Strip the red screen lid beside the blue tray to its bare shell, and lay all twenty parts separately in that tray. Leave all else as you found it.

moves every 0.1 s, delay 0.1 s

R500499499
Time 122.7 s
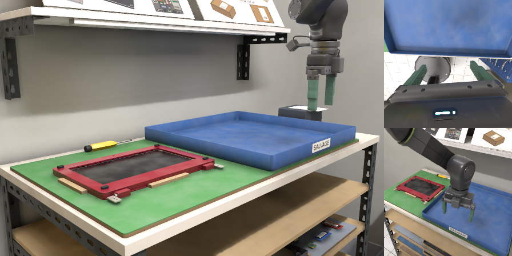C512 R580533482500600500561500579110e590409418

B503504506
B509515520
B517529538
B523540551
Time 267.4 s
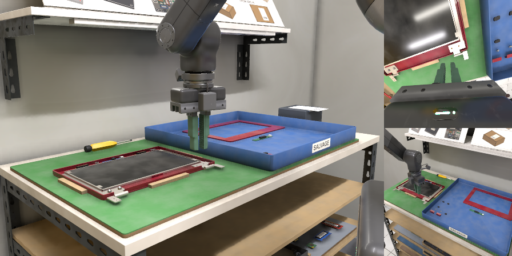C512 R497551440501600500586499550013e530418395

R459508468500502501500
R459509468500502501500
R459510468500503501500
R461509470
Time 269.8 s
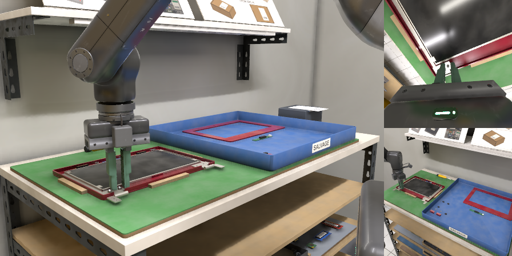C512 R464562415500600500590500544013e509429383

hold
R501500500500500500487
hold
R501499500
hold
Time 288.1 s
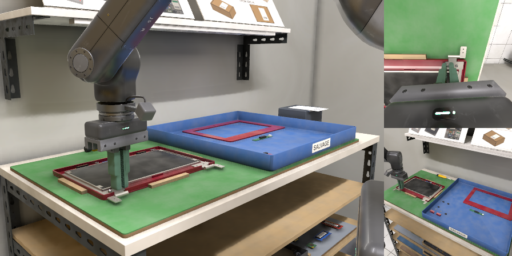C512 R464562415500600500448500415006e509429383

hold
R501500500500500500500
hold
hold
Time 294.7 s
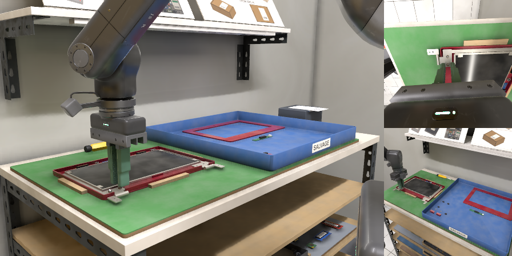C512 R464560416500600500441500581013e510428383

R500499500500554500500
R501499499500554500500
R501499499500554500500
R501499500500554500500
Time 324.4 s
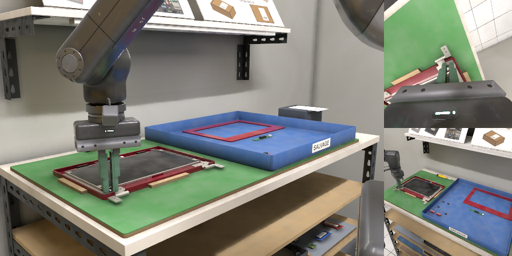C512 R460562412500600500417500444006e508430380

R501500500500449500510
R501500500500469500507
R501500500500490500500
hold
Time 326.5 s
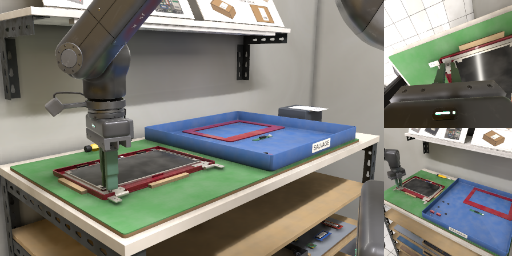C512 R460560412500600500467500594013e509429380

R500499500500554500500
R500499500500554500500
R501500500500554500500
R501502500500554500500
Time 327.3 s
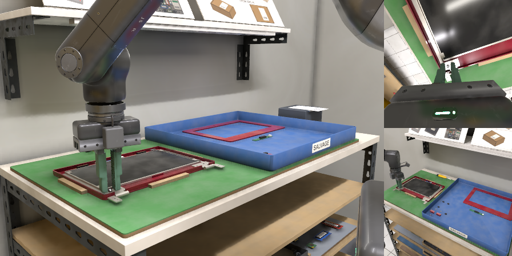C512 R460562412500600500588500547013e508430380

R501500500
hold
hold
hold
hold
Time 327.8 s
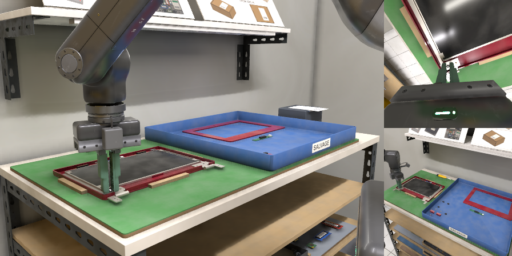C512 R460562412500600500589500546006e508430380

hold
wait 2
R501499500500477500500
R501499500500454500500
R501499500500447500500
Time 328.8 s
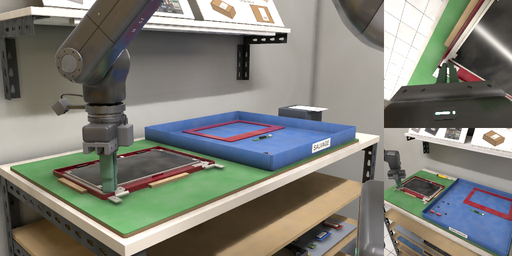C512 R460562412500600500491500600006e508430380

R501499500500446500500
R501499500500446500500
R501499500500446500500
R501499500500446500500
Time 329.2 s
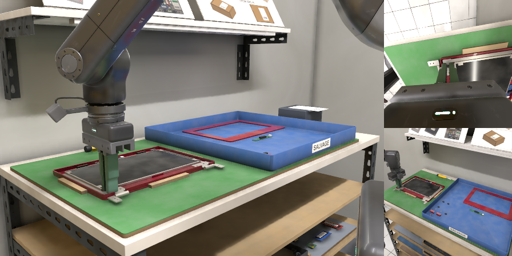C512 R460562412500600500420500561006e508430380

R501499500500446500500
R501499500500445500500
R501499500500445500500
R501499500500446500500
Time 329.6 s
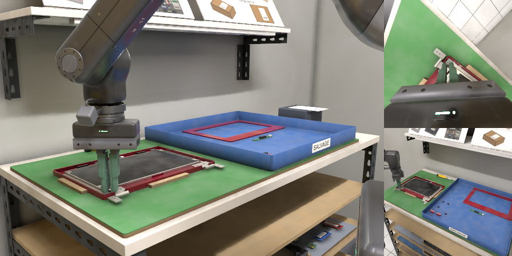C512 R460562412500600500402500482006e508430380

R501499500500446500500
R501499500500446500500
R501499500500450500510
R501499500500469500507
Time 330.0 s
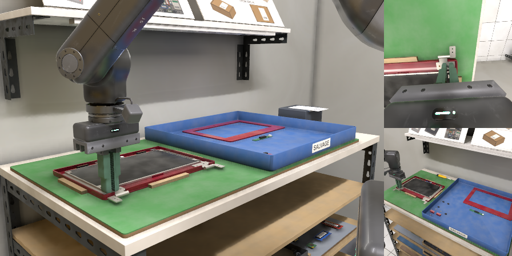C512 R460562412500600500445500416006e508430380

hold
hold
R501500500500500500500
hold
hold
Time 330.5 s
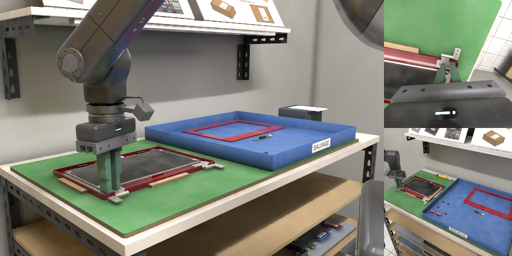C512 R460562412500600500453500412013e508430380

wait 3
R500496500500523500500
R500493500500546500500
R501494500500553500500
R501498500500554500500
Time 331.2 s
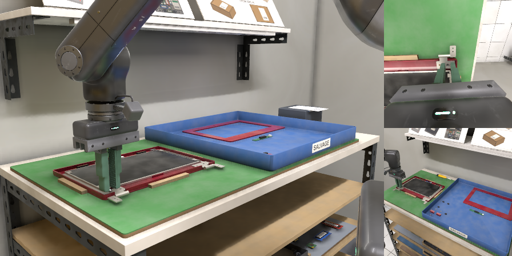C512 R460560412500600500420500441013e509429380

R501500500500554500500
R501500500500554500500
R501499500500554500500
R501499500500554500500
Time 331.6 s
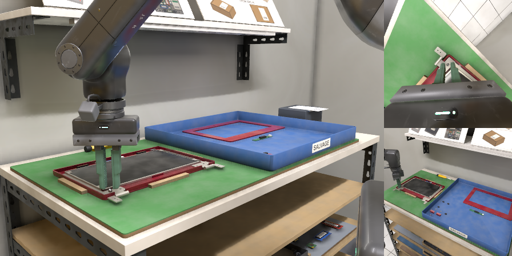C512 R460560412500600500402500519013e509429380

R501499499500554500500
R501499499500554500500
R500499500500554500500
R501500500500554500500
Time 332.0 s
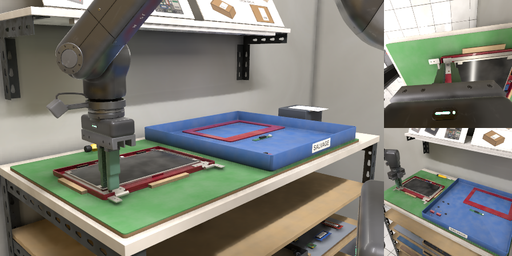C512 R460560412500600500448500586013e509429380

R501500500500554500500
R501499500500554500500
R501499500500554500500
R501500500500554500500
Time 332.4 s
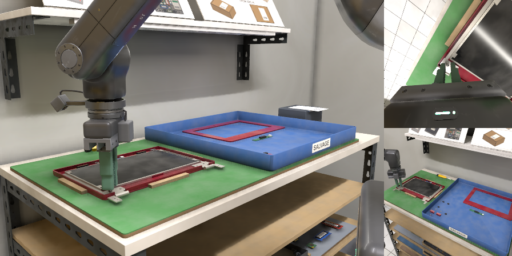C512 R460560412500600500528500596013e509429380

R501502500500554500500
R500503499500550500500
R501503499500531500500
R501502499500511500487
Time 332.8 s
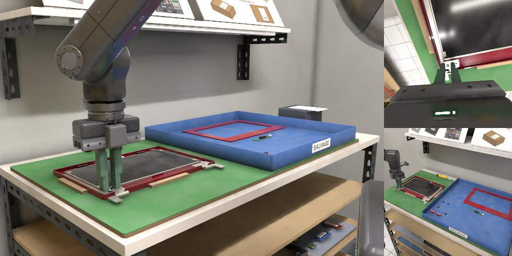C512 R460561412500600500587500550013e508430380

hold
R501499500
hold
hold
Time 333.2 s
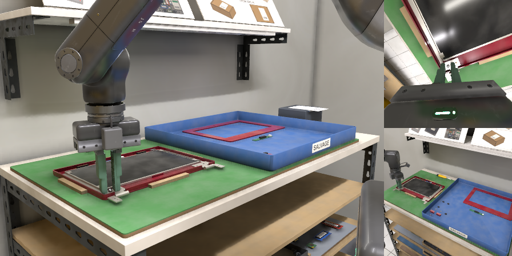C512 R460562412500600500589500546006e508430380

hold
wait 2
R501499500500477501500
R501499500500454501500
R501499500500447500500
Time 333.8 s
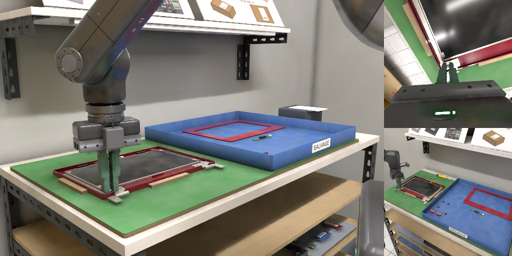C512 R460562412500600500575500567006e508430380

R501499500500446500500
R501499500500446500500
R501499500500446500500
R501499500500446500500
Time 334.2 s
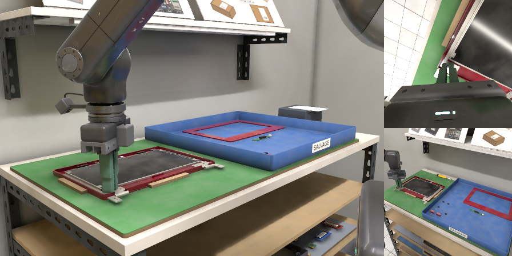C512 R460562412500600500502500600006e508430380

R501499500501445500500
R501499500501446500500
R501499500500446500500
R501499500500446500500
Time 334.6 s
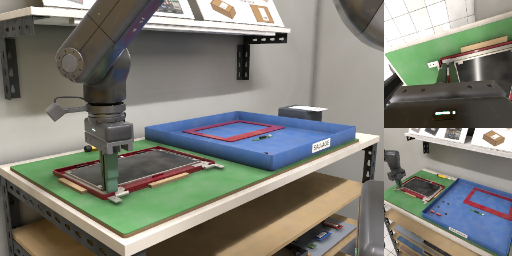C512 R460562412500600500427500568006e508430380

R501499500500446500500
R501499500500446500500
R501499500500446500500
R501499500500446500500
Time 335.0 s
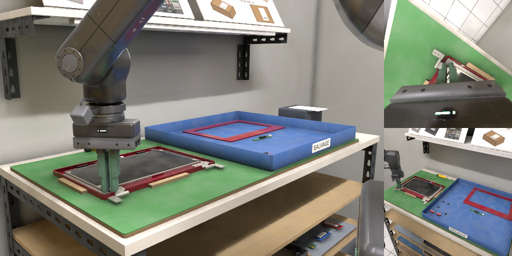C512 R460562412500600500400500492006e508430380

R501499500500446500500
R501499500500446500500
R501499500500449500510
R501500500500469500507
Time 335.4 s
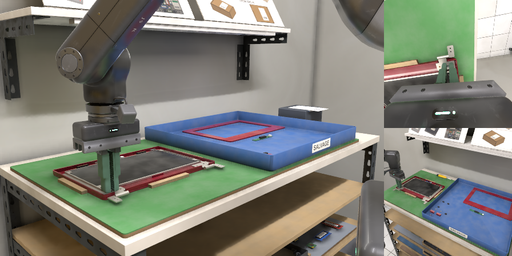C512 R460562412500600500438500422006e508430380

R501500500500490500500
hold
hold
hold
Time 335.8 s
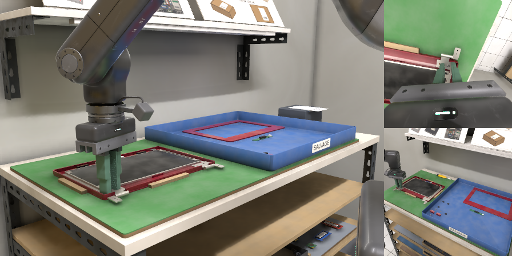C512 R460562412500600500453500412013e508430380

hold
hold
R501496500500523500500
R501493500500546500500
R500494500500553500500
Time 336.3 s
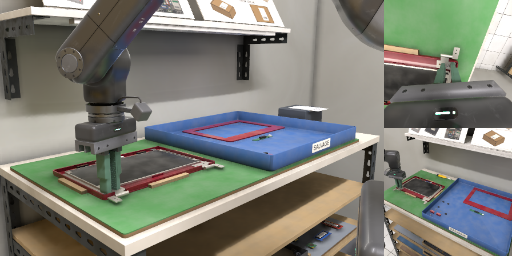C512 R460561412500600500433500426013e508429380

R500498500500554500500
R501500500500554500500
R501500500500554500500
R501499500500554500500
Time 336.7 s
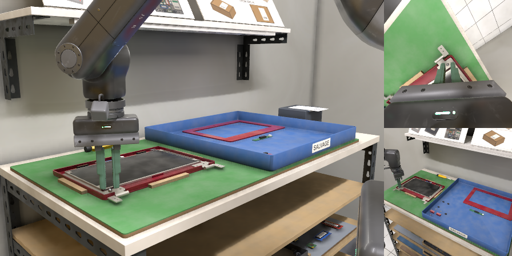C512 R460560412500600500400500499013e509429380

R501499500500554500500
R501499499500554500500
R501499499500554500500
R501500500500554500500
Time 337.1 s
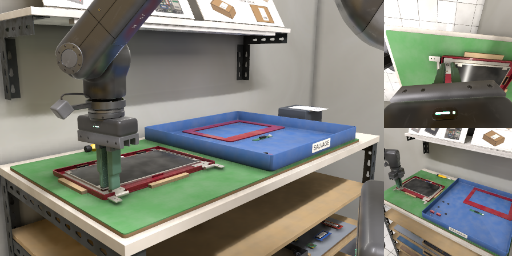C512 R460560412500600500432500573013e509429380

R501500500500554500500
R501499500500554500500
R501499500500554500500
R501499500500554500500
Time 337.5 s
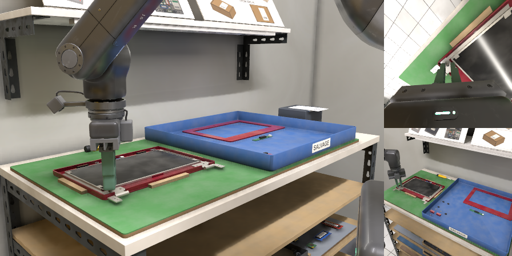C512 R460560412500600500508500600013e509429380

R501500500500554500500
R500502499500554500500
R500503499500550500500
R501503500500531500500
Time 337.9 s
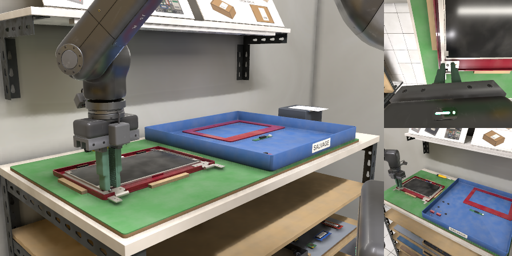C512 R460561412500600500579500562013e508430380

R502501500500511500487
hold
hold
hold
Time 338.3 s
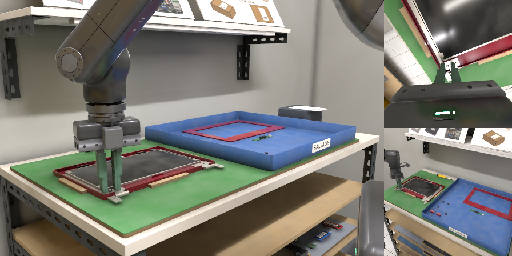C512 R460562412500600500589500546013e508430380

hold
R501500500
hold
hold
R501500500500477500500
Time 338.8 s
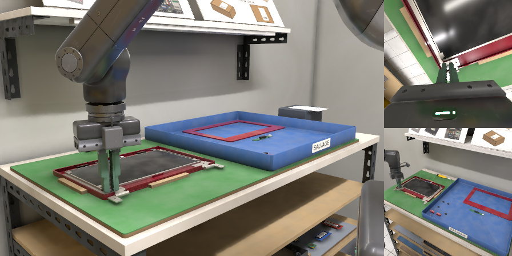C512 R460562412500600500589500546006e508430380

R501500500500453500500
R501500500500446500500
R501500500500446500500
R501500500500446500500
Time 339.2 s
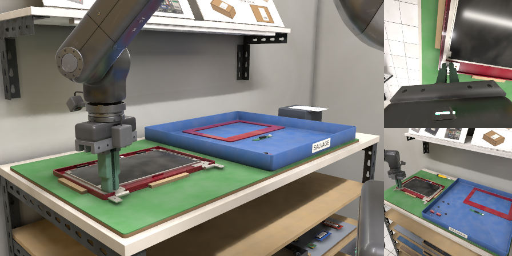C512 R460562412500600500532500595006e508430380

R501500500500446500500
R501500500500446500500
R501500500500446500500
R501500500500446500500
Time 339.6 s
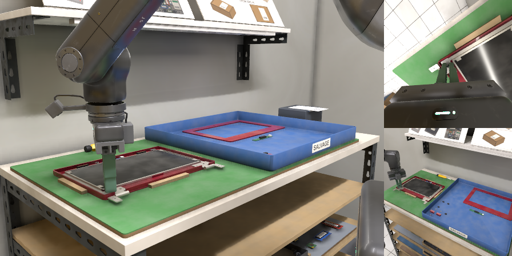C512 R460562412500600500451500587006e508430380

R501500500500446500500
R501500500500446500500
R501500500500446500500
R501500500500446500500
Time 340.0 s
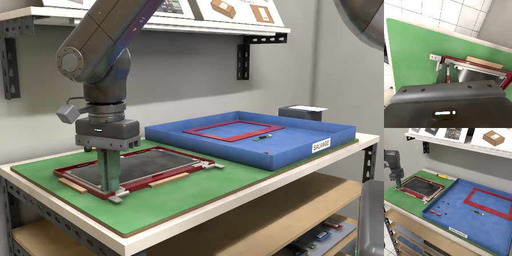C512 R460562412500600500403500523006e508430380

R501500500500446500500
R501500500500446500500
R501500500500446500500
R501500500500446500500
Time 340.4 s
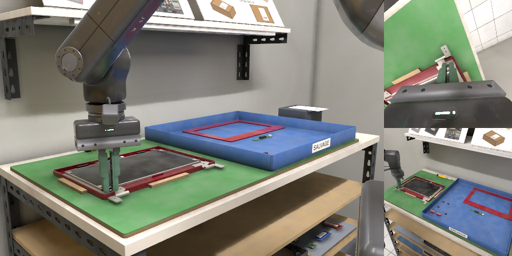C512 R460562412500600500417500444006e508430380

R501500500500449500510
R501500500500469500507
R501500500500490500500
hold
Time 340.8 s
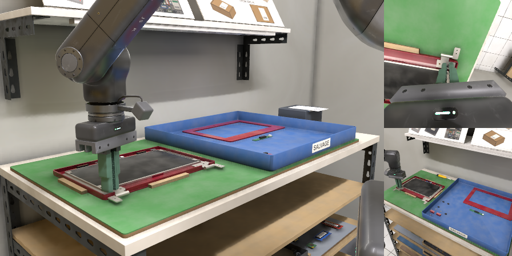C512 R460562412500600500453500412010e508430380

hold
hold
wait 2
R500496500500523501500
R500494500500546501500
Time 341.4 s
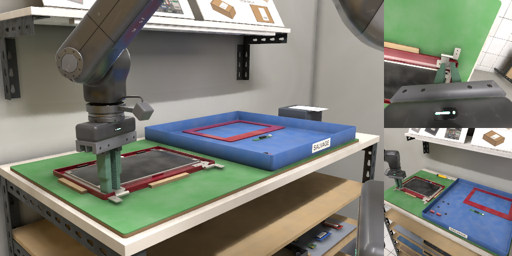C512 R460562412500600500449500414013e508430380

R501495500500553500500
R501498500500554500500
R501500500500554500500
R501500500500554500500
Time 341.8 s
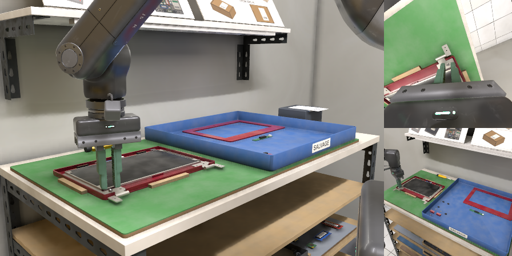C512 R460560412500600500402500478013e509429380

R501499500500554500500
R501499500500554500500
R501499500500554500500
R500500500500554500500
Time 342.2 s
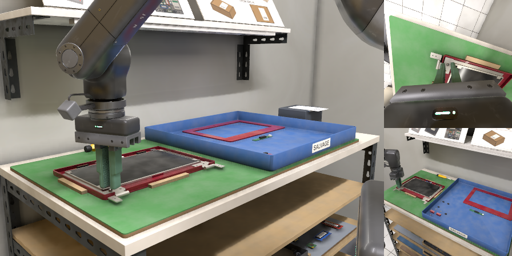C512 R460560412500600500418500558013e509429380

R500500499500554500500
R501499499500554500500
R501499500500554500500
R501499500500554500500
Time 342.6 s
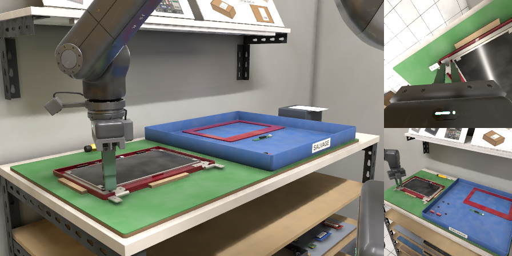C512 R460560412500600500487500599013e509429380

R501500500500554500500
R501500500500554501500
R501501500500554501500
R501502500500550500500
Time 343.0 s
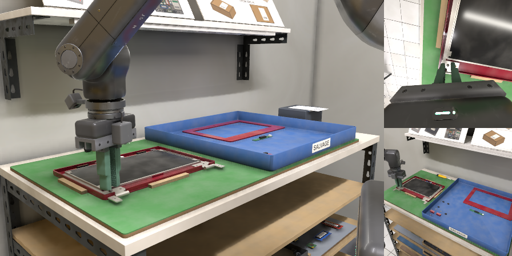C512 R460560412500600500565500576013e509429380

R501503499500531500500
R501502499500510500487
hold
R501499500500500500500
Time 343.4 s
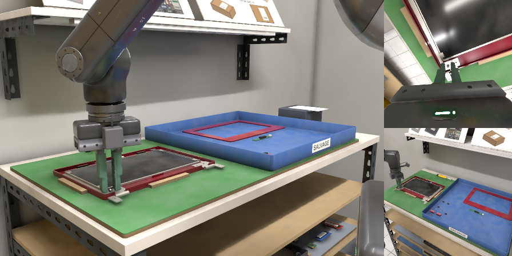C512 R460562412500600500588500547011e508430380

hold
hold
hold
R501499500500475500500
R501499500500451500500
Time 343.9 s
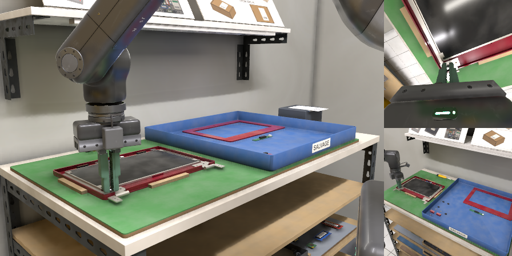C512 R460562412500600500586500551006e508430380

R501499500500443500500
R501499500500442500500
R501499500500442500500
R501499500500442500500
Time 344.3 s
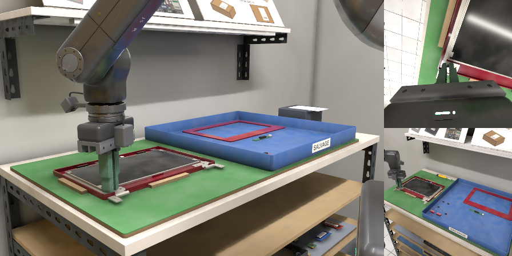C512 R460562412500600500516500599006e508430380

R501499500500442500500
R501499500500442500500
R501499500500442500500
R501499500500443500500
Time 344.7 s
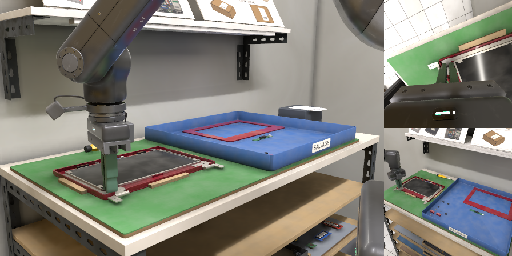C512 R460562412500600500433500574006e508430380

R501499500500443500500
R501499500500442500500
R501499500500441500500
R501499500500442500500
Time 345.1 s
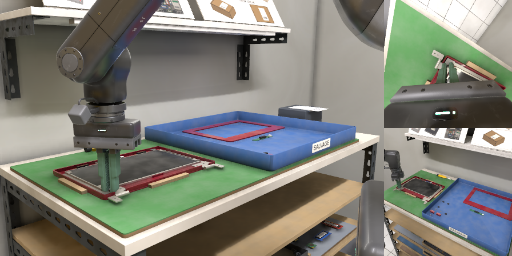C512 R460562412500600500400500495006e508430380

R501500500500442500500
R501500500500446500500
R501500500500467500500
hold
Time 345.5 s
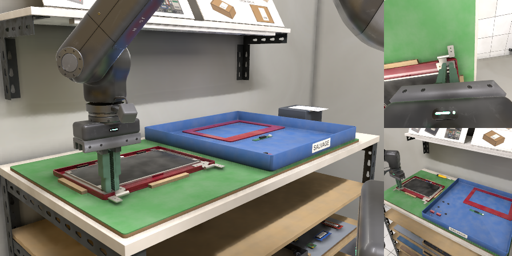C512 R460562412500600500435500424006e508430380

hold
R501500500500500500500
hold
R501499499
R501497499
R501494500
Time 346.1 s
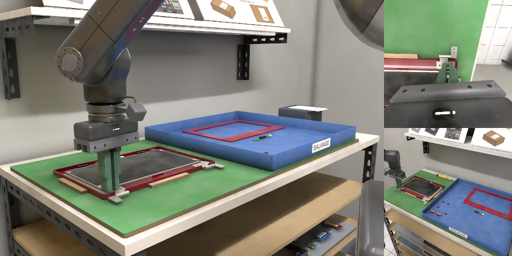C512 R460561412500600500438500422006e508430380

R501490500
R500487500
R500490500
hold
